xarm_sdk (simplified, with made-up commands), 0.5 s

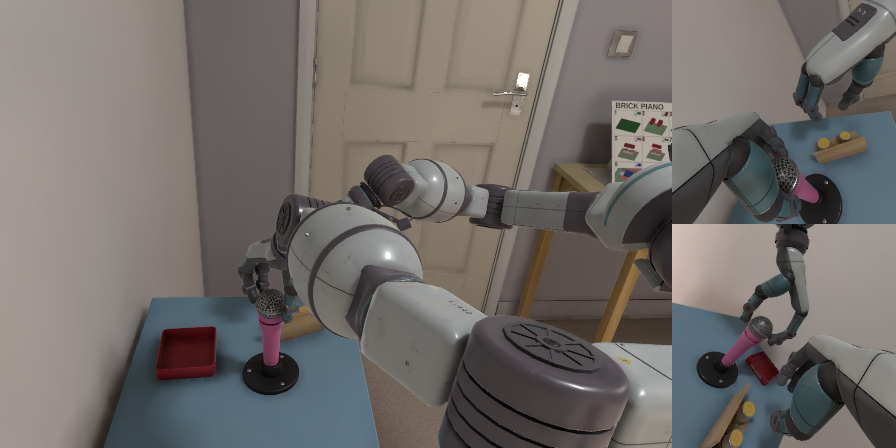R 757 -231 166, 38 0 -92, 75 58 31, 39, tips 21 28 153, 33 88 155, 9 88 154. L 793 -76 179, 1 1 -100, -73 68 0, 61, tips 21 -17 153, 30 -98 154, 6 -99 155. Camera 648 692 781, 4 -87 -48, -99 -9 6
right.set_servo_cartesian([756.5, -230.8, 165.6, 161.4, 12.9, 123.2])
right.set_gripper_position(280)
right.move_thumb(21.4, 28.0, 153.4)
right.move_index(33.5, 87.6, 154.7)
right.move_middle(8.9, 87.5, 154.4)
left.set_servo_cartesian([792.8, -76.2, 179.1, 179.8, 0.8, -133.0])
left.set_gripper_position(433)
left.move_thumb(21.4, -17.4, 153.3)
left.move_index(30.3, -98.1, 154.4)
left.move_middle(6.0, -98.6, 154.8)

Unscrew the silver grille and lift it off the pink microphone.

right.set_servo_cartesian([756.4, -231.0, 165.4, 161.4, 12.8, 123.2])
right.set_gripper_position(279)
right.move_thumb(21.6, 28.3, 153.2)
right.move_index(33.4, 87.3, 154.6)
right.move_middle(9.2, 87.1, 154.3)
left.set_servo_cartesian([792.9, -75.9, 179.4, 180.1, 0.3, -172.7])
left.set_gripper_position(361)
left.move_thumb(21.0, -21.1, 153.3)
left.move_index(30.3, -92.1, 154.4)
left.move_middle(6.0, -91.7, 154.8)
